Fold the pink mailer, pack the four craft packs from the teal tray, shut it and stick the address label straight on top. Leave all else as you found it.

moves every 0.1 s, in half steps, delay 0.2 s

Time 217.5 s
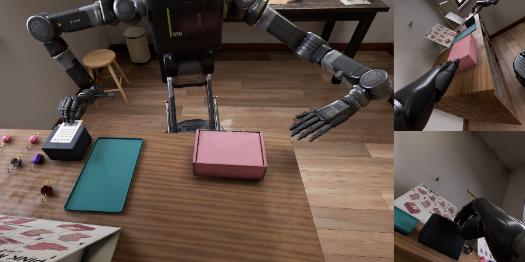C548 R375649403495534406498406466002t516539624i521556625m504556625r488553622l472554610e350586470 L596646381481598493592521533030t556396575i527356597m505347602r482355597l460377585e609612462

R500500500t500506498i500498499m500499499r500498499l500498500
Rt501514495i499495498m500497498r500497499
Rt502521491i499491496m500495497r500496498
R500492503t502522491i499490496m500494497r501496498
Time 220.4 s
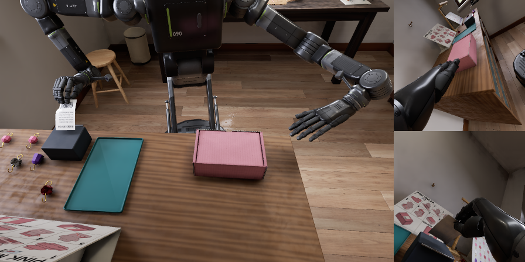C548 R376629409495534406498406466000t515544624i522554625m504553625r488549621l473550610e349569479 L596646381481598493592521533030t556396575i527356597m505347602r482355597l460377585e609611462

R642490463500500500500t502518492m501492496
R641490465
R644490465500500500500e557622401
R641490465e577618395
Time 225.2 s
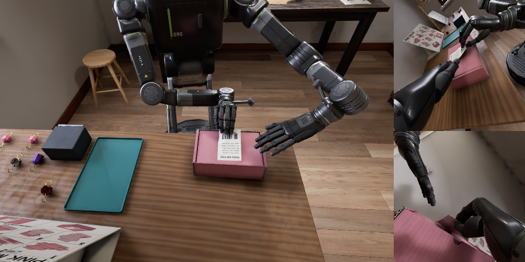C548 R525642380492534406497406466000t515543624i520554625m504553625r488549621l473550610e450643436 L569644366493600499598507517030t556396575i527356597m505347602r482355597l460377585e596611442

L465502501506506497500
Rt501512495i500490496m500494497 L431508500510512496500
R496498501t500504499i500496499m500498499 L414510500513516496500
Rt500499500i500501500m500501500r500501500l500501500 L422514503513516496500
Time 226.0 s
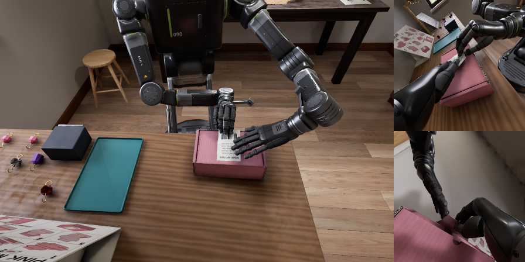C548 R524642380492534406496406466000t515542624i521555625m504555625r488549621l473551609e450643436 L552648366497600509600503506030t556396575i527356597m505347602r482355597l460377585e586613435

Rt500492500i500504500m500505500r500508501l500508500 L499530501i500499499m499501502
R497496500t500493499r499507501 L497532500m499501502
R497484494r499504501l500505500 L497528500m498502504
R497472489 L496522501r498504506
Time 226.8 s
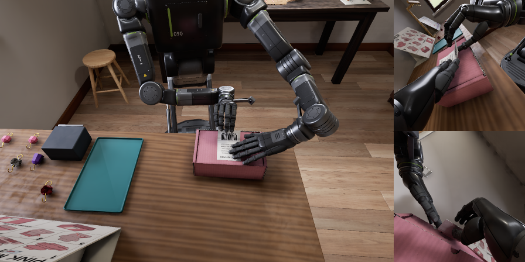C548 R524638378492534406497406466018t515527624i521560625m504561625r488560622l472563609e449641434 L552656366490599508599509506035t556396575i528352592m506341595r484350592l460377585e585615436

R499470501t500509498 Li499508509r496507508
R500468503t500511498 Li500509511m496510511r496507508
R500474506t500514497 Li501511512m495510512r495508508
Rt500518497 Li502511513m495511512r495508509
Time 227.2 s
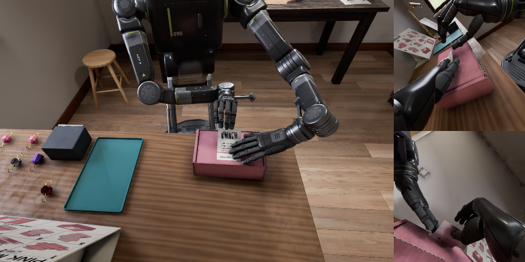C548 R524633377491534406497406466021t516524626i521560625m504561625r488561622l472563609e449639432 L551656366489599508599511505034t556396575i525352590m506343597r484353594l460377585e585615435

Rt500520496 Li503511513r495508509
Rt499522495 Li503510512m494511511r495508508
Rt499522494 Li504511512
R501486507t499522494
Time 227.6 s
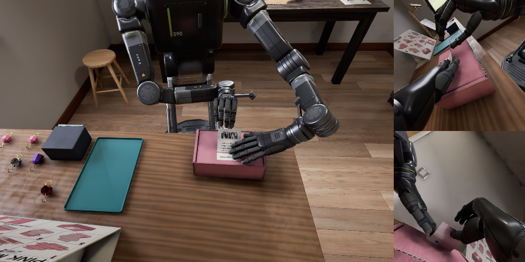C548 R524631376491534406497406466022t516524626i521560625m504561625r488561622l472563609e449639431 L551655366488599508599511505032t556396575i524353592m506345600r484355597l460377585e585615435

R500478506t499522493 Li505511512m494511510r494507507
R500474506t500522493 Li506512513m493511510
Rt500520493
Rt500517494
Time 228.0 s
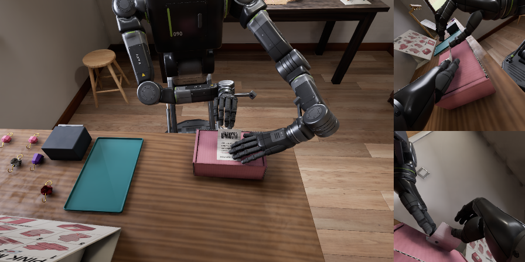C548 R524630376491534407497406466017t515529626i521560625m504561625r488561622l472563609e449639431 L551655365488599508599512505032t556396575i524354593m506346601r483356598l460377585e585615435

Li505507507r497507507
Rt501513495 L504526504m492512512r498507507
R500492503t501512496 Li505506506
R500486503t501510496 Li505505505m491512512
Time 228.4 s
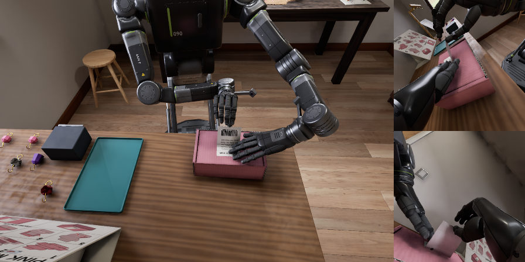C548 R524628377492534406497406466010t514536624i521560625m504561625r488561622l472563609e449639431 L551655366488599507599511505029t556396575i526359599m506346600r480355597l460377585e585615435

R501478501 Lr499507507
R500486500t501496502 Lm491513513
Rt500489504
R497500497t500489504 Li505505505m491514514r500507507
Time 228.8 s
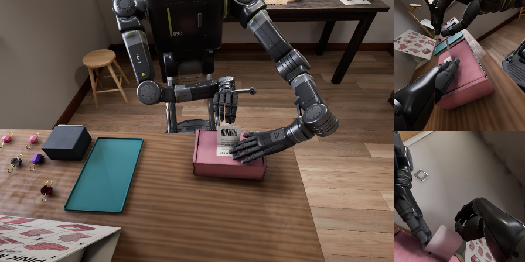C548 R524626378492534406496406466000t515546620i521560625m504561625r488561622l472563609e450638430 L551655366488599507599511505030t556396575i526359599m506345600r480355597l460377585e585615435

Li505505504
Rt500497501 Lm490515514
Li505504504m490514513r500507507
Rt500499500 Li505503503r501507507
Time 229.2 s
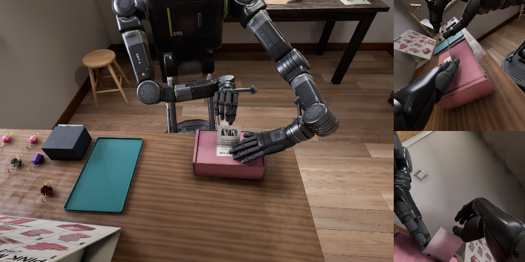C548 R524625378492534406496406466011t515535624i521560625m504561625r488561622l472563609e450638430 L551655366488599507599511505030t556396575i527359599m506345600r481355597l460377585e585615435

R499502496 Li505502502m490515514
R500502494 Lr501507508
Li505502502m489516515r501507508
Li505501501
Lm489517515r502507508
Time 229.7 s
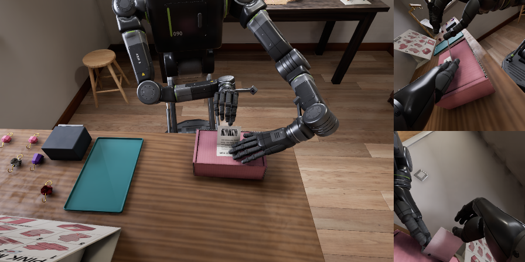C548 R524625377492534406496406466012t515533624i521560625m504561625r488561622l472563609e450638430 L551655366488599507599511505030t556396575i527358599m505345600r481355597l460377585e585615435

Li505501501m489517515
R499500501 Lr502506507
R498502507 Li505501500m489518516
R500504511
R500504514 Lm489519516r502507508
R500504511 Lm489519517
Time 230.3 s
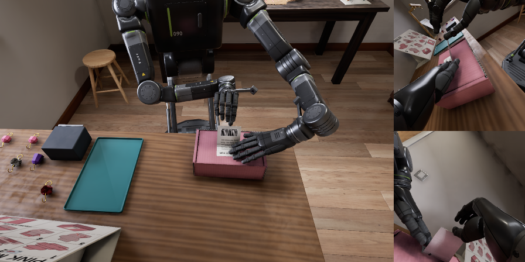C548 R524625378492534406496406466013t515533624i521560625m504561625r488561622l472563609e450638431 L551655366488599507599511505030t556396575i527358598m505345600r482354597l460377585e585615435

Lr502507507
Lm489519517r502507507
R499500499 Lr502507507
Li503500500m489519516r502506506
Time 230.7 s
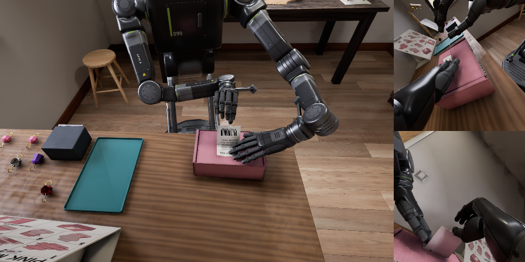C548 R525626380492534406496406466013t515533624i521560625m504561625r488561622l472563609e450639432 L551655366488599507599511505030t556396575i527358598m504346601r482355598l460377585e585615435

Lr502506505
R499504499 Lm490519516r502506505
R499516501e499500499 Li502499499r503505504
R499526501 Lr503504503
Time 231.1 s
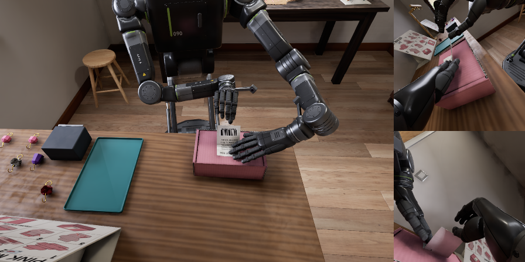C548 R525626380492534406496406466013t515533624i521560625m504561625r488561622l472563609e450639432 L551655366488599506599512505029t556396575i528358598m504347602r482356599l460377585e585615435

R497524494 Li502499499r503503502
R497520486 Li502499499r503502500
R498518483 Li501499499r503501499
R498516483 Li501499499m491519516r503501499
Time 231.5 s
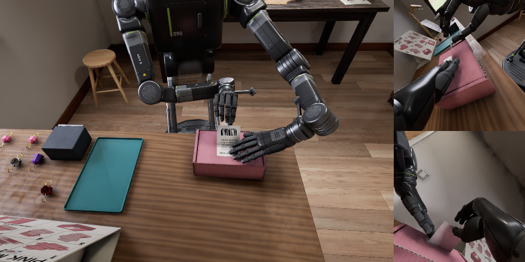C548 R525630381492534406496406466013t515533624i521560625m504561625r488561622l472563609e450640432 L551655366488599506599512505030t556396575i528357598m504347602r482356599l460377585e585615435

Lr502503501
Li499500500m493521518
R499500499 Li498501501r501502502
Lm494522519r500502502
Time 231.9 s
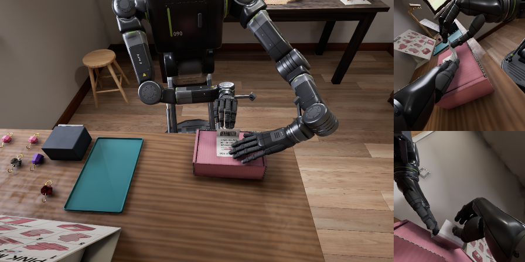C548 R524633378492534406497406466013t515533624i521560625m504561625r488561622l472563609e450640432 L551655366489599507599511505031t556396575i529356596m502345599r483355595l460377585e585615435

Lm494523520r500502503
L501522501m495523520
L503510503m495524520
L503498503m496524521r499503504
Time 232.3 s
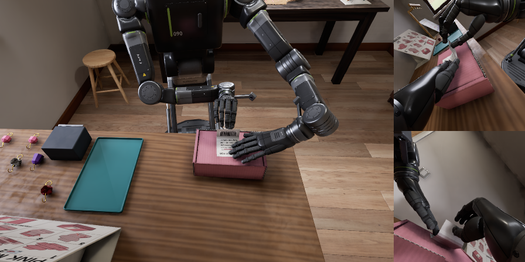C548 R524634378492534406496406466013t515533624i521560625m504561625r488561622l472563609e450640432 L551655366489599507599511505031t556396575i527356597m502345599r484355595l460377585e585615435

L504490504
L504480504m498522518r499502503
L506464503m498519515r500500501
L504454499r500499500
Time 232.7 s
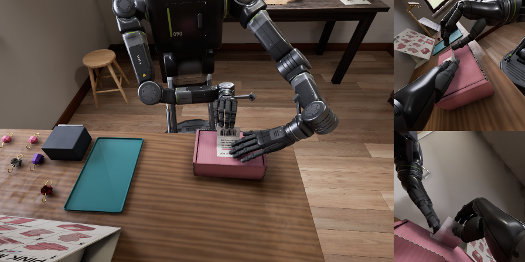C548 R524634378492534406496406466013t515533624i521560625m504561625r488561622l472563609e450640432 L551653366491599508599509505029t556396575i527357597m501349604r483357598l460377585e586614435

L501462499m499506504r500498498
Lm503489492r500498498
Lm505483487r500498498
Lm505485487
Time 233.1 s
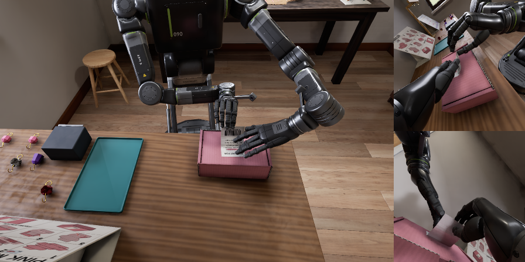C548 R525634378492534406497406466013t515533624i521560625m504561625r488561622l472563609e450640432 L552645366495599509600504506019t556396575i527357597m499368620r483357599l460377585e587611434

Lm503491491
R499498501508498500500 L511498503m501495494
R501498499521496499500e499496493 L532498505499498499500
R501496499531496498500e500488483 L549498508
